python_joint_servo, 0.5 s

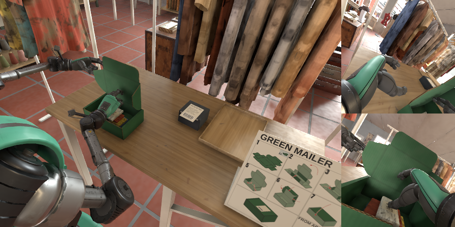R joints 32 14 -66 91 -55 -53 94, 548 79 96, 74 21 -64, 65 2 76, 82, tips 16 3 126, 24 100 125, 6 100 125, -10 40 66, -21 39 60. L joints 49 39 -35 42 141 -54 -22, 652 291 160, 13 -96 -24, -99 -11 -11, 65, tips 15 -7 124, 24 -87 125, 6 -87 125, -9 -40 66, -22 -39 60. Torso joints 292. Base. Camera 24 -500 714, 66 35 -66, 52 -85 7
right.servo_j([0.560, 0.239, -1.154, 1.588, -0.959, -0.927, 1.641])
right.gripper.move(0.082)
right.move_thumb(0.016, 0.003, 0.126)
right.move_index(0.024, 0.100, 0.125)
right.move_middle(0.006, 0.100, 0.125)
right.move_ring(-0.010, 0.040, 0.066)
right.move_little(-0.021, 0.039, 0.060)
left.servo_j([0.858, 0.687, -0.615, 0.740, 2.462, -0.951, -0.379])
left.gripper.move(0.065)
left.move_thumb(0.015, -0.007, 0.124)
left.move_index(0.024, -0.087, 0.125)
left.move_middle(0.006, -0.087, 0.125)
left.move_ring(-0.009, -0.040, 0.066)
left.move_little(-0.022, -0.039, 0.060)
torso.move(0.292)
base.move(0.000, 0.000, 0.000)

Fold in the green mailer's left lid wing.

right.servo_j([0.566, 0.238, -1.154, 1.571, -0.952, -0.920, 1.640])
right.gripper.move(0.096)
right.move_thumb(0.014, -0.033, 0.113)
right.move_middle(0.006, 0.101, 0.125)
left.servo_j([0.725, 0.581, -0.407, 0.792, 2.444, -0.903, -0.270])
left.gripper.move(0.066)
left.move_little(-0.021, -0.040, 0.060)
